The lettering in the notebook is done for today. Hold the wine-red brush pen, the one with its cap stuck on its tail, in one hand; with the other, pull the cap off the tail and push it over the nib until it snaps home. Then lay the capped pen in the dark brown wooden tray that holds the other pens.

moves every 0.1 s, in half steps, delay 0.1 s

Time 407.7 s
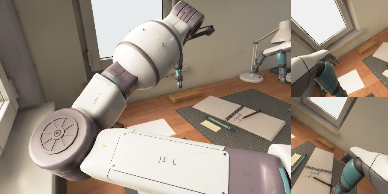C528 R643585453500600499459500591119t521486652i530630654m506630655e751589412 L520569419499600500541501409119t522514652i530370654m506370654e461562315

hold
Ri499500500m500498500
Ri497500500m500476498
Ri494500500m501446482
Ri493500499m502433454
Rm502451448
Rm502479463
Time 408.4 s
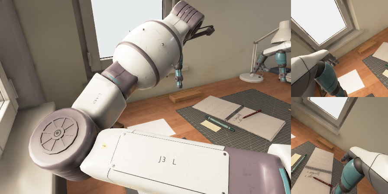C528 R643585453500600499459500591090t521486652i523627654m507565623e751589412 L520569419499600500541501409119t522514652i530370654m506370654e461562315

hold
Rm501498492
Ri499499500m500499494
R496522502t500503501i499496500 L500500500499506497500t500497501i500503501m500504500
R490556506500498500500t500507501i500493500 L497500501498516492500t500493501i500507501m500507500
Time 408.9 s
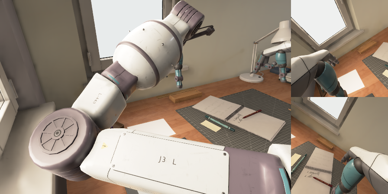C528 R642586454500600500459500591082t521486652i522623655m509554594e751589412 L520569419499600500540501408119t522514652i530370654m506370654e461562315

R484586507t500510501i500493499 L497500501495524488500t500490501i500510501m500510500
R482600508500498500500t500511501i500493499 L496500502495530485500t500489500i500510500m500511500
R482606508502496501500t500510500i500493499 L496500502496532484500t500490500i500510500m500511500
R483608509502496501500t500510500i500492500 L496500502496532484500t499490500i500510500m500511500
R484606507500496500500t500511500i500490496 L497500501496532484500t500489500i500511500m500511500
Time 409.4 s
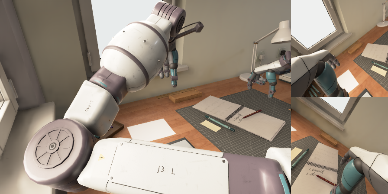C528 R638611455500600499457500590061t522501653i522610655m508554593e755596406 L520569419511599495515493401092t522499653i530386655m506386654e460566311

R487606506500496500500t500510499i501489491 L496502502496532484500t500489500i500510500m500511500
R490600506t500510493i502490485 L496502502495530485500t500488500i500510500m500511500
R493588505502498501500t502510486i503491484 L499500502495526488500t500489500i500511500m500511500e501506505
R495560501t502510483i502491490 L499500502496518491500t500490500i500511500m500511500
R497528501t502506487i502491496 L499500502499508495500t500491500i500511500m500511500
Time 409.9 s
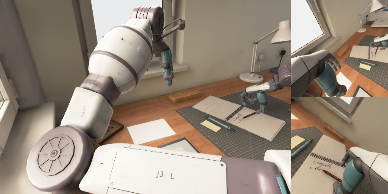C528 R635637457500600499454501589034t523519644i524593637m508554593e756604401 L520569419520597486486488402058t521482653i530403655m506403655e460570311

R499508502t500507492i501490499 L500500500t500491500i500506500m500510500
R500502500t500508497i501495500 Lt500491500i500506500m500505500
Rt500510499i501495500 L500500500500500500500t500499500m500501500
Rt500508500i500496500 L500500500t501490498i500512498m500505499
Rt500507500 Lt500499500i500502500m500502500
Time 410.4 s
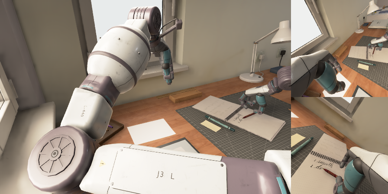C528 R635639457500600500454500589017t524531634i526582635m508554593e756606400 L520569419521597485484488402038t521472653i530414655m506413655e460570312

Rt500499499i500497499m500500499 Lt500496499i500503499
Rt500496500i500499500 Lt499502501i500496501
Rt500499500 Lm500499500
Rt500503500
Rt500505500m500500501 Li500499500
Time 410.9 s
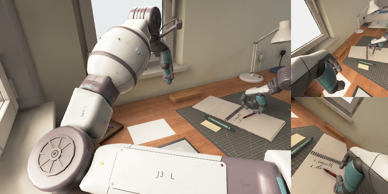C528 R635639457500600500454500589014t524532633i526579635m508554592e756605400 L520569419521597485484488402033t521469653i530416655m506415654e460570312

R501514498t501503499i501497499m500501500
R502534497t501508497i501492497m500500497
R502540497t500501500i500501500m500501500
R501530498m500500501
R500520500
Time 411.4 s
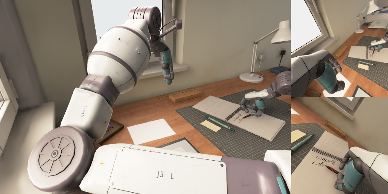C528 R635645456500600499454500589006t524539632i527576634m508554591e757607399 L520569419521597485484488402034t521469653i530415655m506415654e460570312

R499512502
R500506500
hold
hold
R500502500t500503500i500499501
R500498500t500506500i500496501
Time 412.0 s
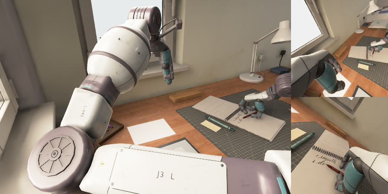C528 R635647456499600500454500589009t524537633i526579634m508554593e757607398 L520569419521597485484488402034t521469653i530415655m506415654e460570312

hold
Ri500495500
Rt500502500i501495500
Rt500502500i501495500
Rt500503500i501495500
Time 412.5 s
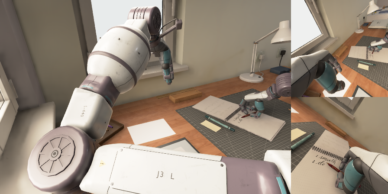C528 R635646456500600500454500589001t524543633i527574635m508554593e757607398 L520569419521597485484488402034t521469653i530415655m506415654e460570312

Rt500503500i500495500
Rt500499500i500499500
Rt500502499i500497499m500500499
R501496498t501504498i501496498m500499496
R501488498 L503500502498502499500
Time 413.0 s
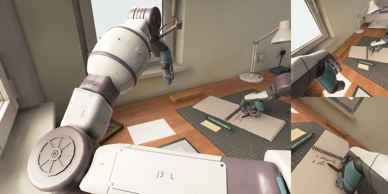C528 R635646456500600500454500589000t524544633i527570636m508554593e757607398 L520569419521597485484488402034t521469653i530415655m506415654e460570312

R500484500m500500496 L523504509499506497500
R497484501m500500496 L546508520499512495500
R498480499499496506500m500500496 L568512530496518491500
R499476497497492512500m500500496 L581514536495522488500e524512567
R497472494497486521500 L592514537495526488500
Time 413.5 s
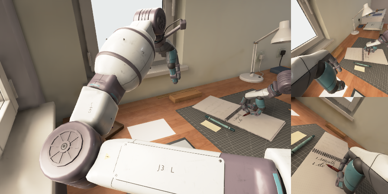C528 R635642456498600499453500588000t524545633i528569635m509554586e758606398 L529571422524595481475487404034t521469653i530415655m506415654e462572320

R494464490496484527500t500503499m500500497 L594514537495528488500
R493460484494482531500 L595518535496528486500
R488456481495482532500m500501498 L594518534496530484500
R483452478494482534500 L590518532495530485500e546522576
R478450474493482533500 L585518529495530485500e548520569
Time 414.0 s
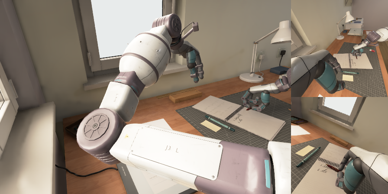C528 R632632452475597494442490581000t524545633i528569635m509554582e768594392 L554575432529591470449488415034t521469653i530415655m506415654e472578341

R474446469494482534500 L580516526495530485500
R470444464494480534500 L575518523495530485500
R467442458493480533500 L570516520496530484500
R462438455493482533500 L564516517496528484500
R457434451494482534500 L560516512496528486500
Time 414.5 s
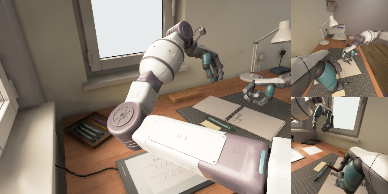C528 R624617443451585482434476571000t524545633i528569635m509555581e773585387 L576579438530585456425492434034t521469653i530415655m506415654e487585360

R454432448494482534500 L555516509496528486500e550518545
R453432445494482531500 L548514505495528488500
R452432444493482528500 L540512503495526488500
R450432443494484526500 L535512500495526488500
R450434443494486526500 L531512499495524488500
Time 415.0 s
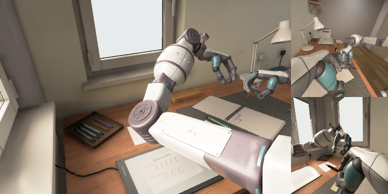C528 R611598428433568469432461562000t524545633i528569635m509555581e770592389 L590583439527579445410500456034t521469653i530415655m506415654e501590372

R451436446495486525500 L530512497495522488500
R457444452497488521500 L526512495495522488500
R473466470497494512500 L524512491495528488500e538510522
R491488488499498506500 L522514485495530488500e532498521
L520514482495526488500e515490514
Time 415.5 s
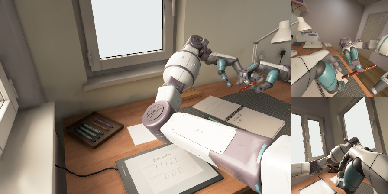C528 R599582415426553460434450556000t524545633i528569635m509555581e761605395 L597586438522574436403510478034t521469653i530415655m506415654e512595379

L514512480496518491500e501488505
L505508487498510496500e495486501
R499500502 L501504494e493484500
Le494490499
L500500500500500500500
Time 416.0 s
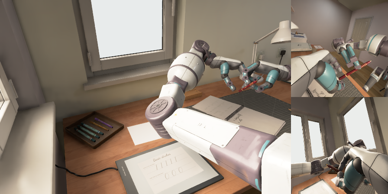C528 R599582415425552459434450556000t524545633i528569635m509555581e761606395 L600588434516571431402516493034t521469653i530415655m506415654e513592380

hold
hold
L503498488505500499500t500496500i500504500m500503500
L507498476510500499500t500494500i500505500m500505500
L506502478507500500500i500506500
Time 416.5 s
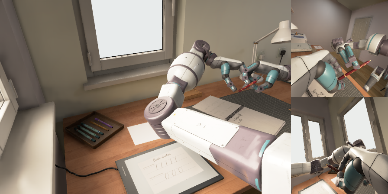C528 R599582415425552459434450556000t524545633i528569635m509555581e761606395 L601588432517572433402516493030t521467653i530417655m506416654e512592380

L504508486t500495500i500506500m500505500
Lt500495500i500506500m500505500
Lt500495500i500506500m500505500
Lt500495500i500506500m500505500
Lt500495500i500506500m500505500
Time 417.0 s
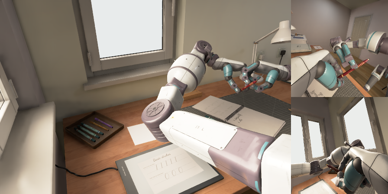C528 R599582415425552459434450556000t524545633i528569635m509555581e761606395 L601590430517574434402517494014t521459653i530426655m506424654e510593378

Lt500495500i500506500m500505500
Lt500500499i500501500m500505500
Lt500500499i500501499m500502500
Lt501489497i500508497m500502499
Lt502479494i500514495m500503497
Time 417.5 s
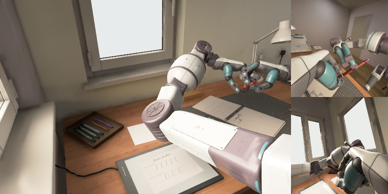C528 R599582415425552459434450556000t524545633i528569635m509555581e761606395 L601589430517574434402517494009t521459653i530429655m506429655e510593378

Lt503473491i499517494m500506497
Lt502475491i499517493
Lt502477491m500507497
Rt502505498i501495497 Lt503476491i499518493
Rt502509496i501491495m500500501 L502502501i499518493m501508496
Rt503514493i503487492m501500500 L501504503
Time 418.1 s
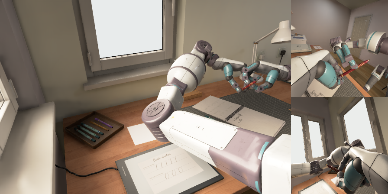C528 R599582415425552459434450556000t524545633i528569636m509555581e761606395 L601589430517574434402517494005t521455653i529430655m505429654e510593378

Ri503486492m500500499 L500508507
Rm500501498 L500510512
Rt502515493m500501498 L503514515
Ri496487491 L504516516
R500500500t503515492m500500499 L502518517
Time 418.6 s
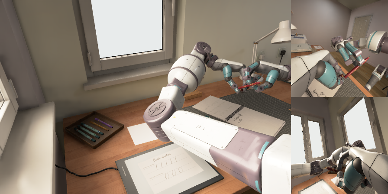C528 R599582415425552459434450556000t524546634i535567635m509556580e761605395 L602592432517573434402517494005t521456653i529431655m506429654e511594379

L502516517
L502510513
hold
hold
hold
R504502509502504492500t504513493i499488493 L494508506492492509500t503478492i500515494m500506497e490488497
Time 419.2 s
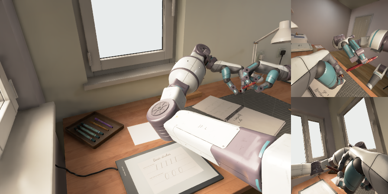C528 R599582415425552459434450556000t523546633i530568636m509556579e761606395 L602595435517573434402517494005t521456653i529431655m506429654e514594380

R508506518507510483500t504511494i499489494 L488516512483482518500t503480493i500514495m500505498e484482495
R509506521509512480500i501490495 L484518512478478522500t502482494i500513495m500504498
R509504521507512481500t504510495i502491495 L484518507478478522500t502483495i500512496
R509506521507512481500t504509495i502492495 L486514508480478523500t502484495i500512496
R509506521509514480500t502509496 L487514506480478523500t502485495i499511496
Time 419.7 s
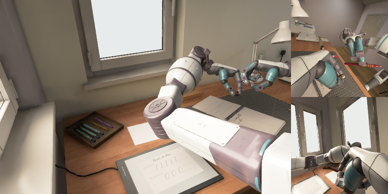C528 R601584419430564468432456559000t525546633i527569636m509556579e763597397 L599598437516566426402500478005t521456653i530431655m506429654e511591379

R509506524509514480500 L485512505480478523500
R509506524509512480500t501508496 L485512503479478525500i499510496
R509506521509512480500 L485510503477478524500t502485496m500504499
R509506521508514479500 L486508501478478522500m500503499e480478491
R507506523508514479500t500508496i501493496 L487506499480476523500e478474490
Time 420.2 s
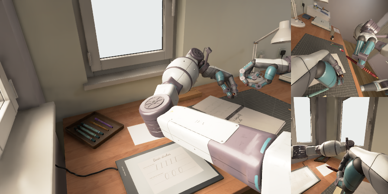C528 R604586426440578481432463563000t526546633i528569636m509556579e761594400 L595600438520553418412472461006t521456653i529431655m506429654e507588378

R506506522509512480500 L487506499480478523500e481478489
R507506520509512480500 L487506499480478523500e483480493
R509506521509512480500 L489504498480478523500e483478493
R506506522509512480500 L490502497480478523500
R507506520508512479500 L490500497477478524500
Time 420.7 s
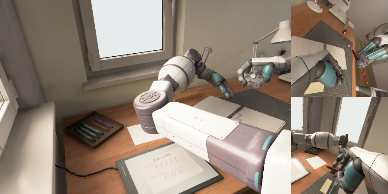C528 R606589433454589494434471569000t526546633i528569636m509556579e755594407 L592602438528541413430446452006t521456654i529431655m506429654e502582375

R507508520508512479500 L490502497477478524500
R506508522509514480500 L491500499480478523500
R506510522509514480500 L494498499480478523500
R506508522509512480500 L497496498480478523500
R506508522508512479500 L498496499480478523500e496468500
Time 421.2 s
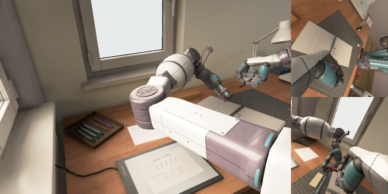C528 R609591439471596505438477575000t526546633i528569636m509556579e747594415 L591601437539530413455424454006t521456654i529431655m506429654e499576374

R506508522508512479500 L498494499478478522500
R506508522509512480500 L500496500477478524500
R506510522509512480500 L502496501480478523500
R507510520507512481500 L503494502481480521500
R504508516506510482500 L503492502483484518500t503486495
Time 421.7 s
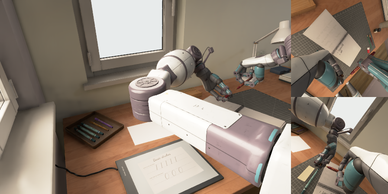C528 R611594446490598515442482580000t526546633i528569636m509556579e738593422 L591600437552522417482408465006t521456654i529431655m506429654e498569374

R503502511506506490500 L503496499488490512500e504478505
R501502505503504495500 L503498499
L502498501499498502500
hold
hold
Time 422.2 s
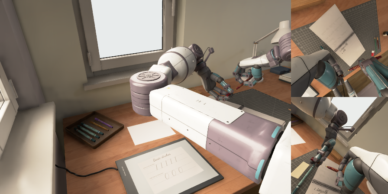C528 R613595448500598519446484582000t526546633i528569636m509556579e733592425 L592598437557520420494404472006t521456653i529431655m506429654e499564374

hold
L514502513505502496500
L526504522508502491500
L527500521505502491500
Rt499507496 L519496516
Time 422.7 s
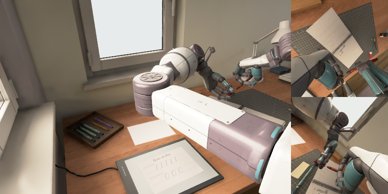C528 R613595448500598519446484582000t526546633i528569636m509556579e733592425 L595599440557520420490405469006t521456653i529431655m506429654e501566376

L512494507
hold
hold
hold
L502498501502498497500
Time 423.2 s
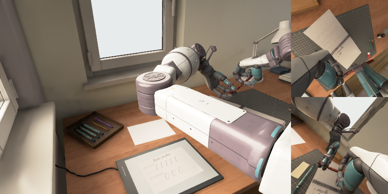C528 R613595448500598519446484582000t525546633i528569636m509556579e733592425 L598598442557520420489406469006t521456653i529431655m506429654e504566378

L506496501503498495500
L508496502502500497500
L510498503
L510498506
L509496505
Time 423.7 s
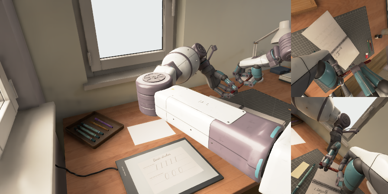C528 R613595448500598519446484582000t525546633i528569636m509556579e733592425 L599597442558520421487406467006t521456653i529431655m506429654e504567378

L507496504
hold
L502498501
hold
L500500500
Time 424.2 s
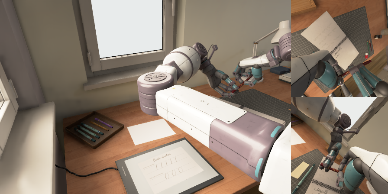C528 R613595449500598519446484582000t523546633i528569636m509556579e733592425 L600597443558520421487406467006t521456653i529431655m506429654e505567379

L497504498
L494506494
L498502499
L507498504
L509496505
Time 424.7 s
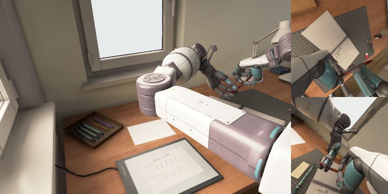C528 R612595448500598519446484582000t524546633i528569636m509556579e733592425 L600597443558519421487406467006t521456653i529431655m506429654e504568378

L503498502
Le500492500
hold
hold
L498502496t504486496i500509497m500504498
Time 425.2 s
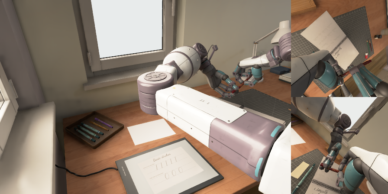C528 R613595448500598519446484582000t523546633i528569636m509556579e733592425 L600597443558519421487406467006t521456653i529431655m506429654e505567379

L494504494
L497502498
L505498503
L507496504
L503498502
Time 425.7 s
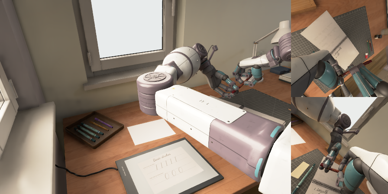C528 R613595448500598519445484582000t524546633i528569636m509556579e733592425 L601597442558519421487406467006t522456653i530431655m506429654e504567379

hold
Rt502507497i501492495
R500500500 L500502500501500498500
L498502499505498491500
L497504498506494485500
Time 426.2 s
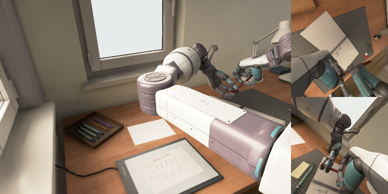C528 R613595448500598519445484582000t524546633i527569636m509556579e733592425 L601597443558519421486407467006t522456653i530431655m506429654e505567379

L497502501505494487500
L502498504503498495500
L509496505
L509496505
L503498502
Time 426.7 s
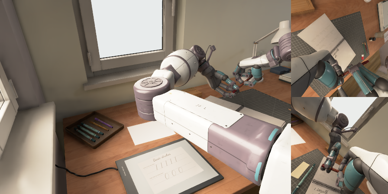C528 R613595448500598519445484582000t524546633i527569636m509556579e733592425 L602597443561518423480409463006t522456653i530430655m506429654e502570377

hold
hold
hold
Rt502509496i502490494 L502500501t502483495i499512496
Rt503514494i503486491 L503498502t503475491i499518493m501507498
Rt503515493i503485490 L509496505t503473490i499519492m501507497
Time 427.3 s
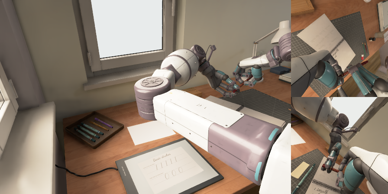C528 R613595448500598519445484582000t524546633i527569636m509556579e733592425 L602597444561518423480409463005t522456653i530430655m506429654e503570377

L512494507t504472490i499520492m500508497
L516492509m500508496
Ri501484489 L517490510t506472489i500519492
L516492509e513490510
L514492508
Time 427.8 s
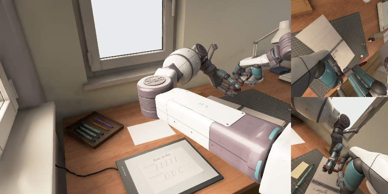C528 R613595449500598519446484583000t523547633i530569636m509556579e733592425 L604596445561518423480409463005t519455653i527431655m505429654e505570379

hold
hold
hold
L497498498
L488502493
